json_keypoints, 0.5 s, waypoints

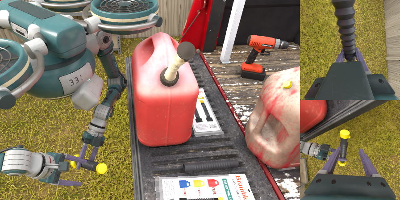R 280 -164 839, 11 56 -82, 42 -78 -47, 60. L 195 -108 719, 13 -69 -71, -47 -68 57, 31. Camera 708 -337 1516, -46 59 -66, 78 62 0
{"right": {"points": [266.2, -231.0, 937.9, 263.3, -133.1, 858.0, 296.7, -194.9, 820.7]}, "left": {"points": [178.7, -25.0, 804.1, 182.8, -125.0, 733.2, 206.8, -90.5, 704.2]}}

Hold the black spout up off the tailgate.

{"right": {"points": [265.6, -231.4, 948.9, 269.5, -132.0, 870.9, 284.6, -197.6, 828.6]}, "left": {"points": [154.3, -32.5, 794.4, 155.6, -113.3, 705.0, 169.1, -100.0, 695.7]}}
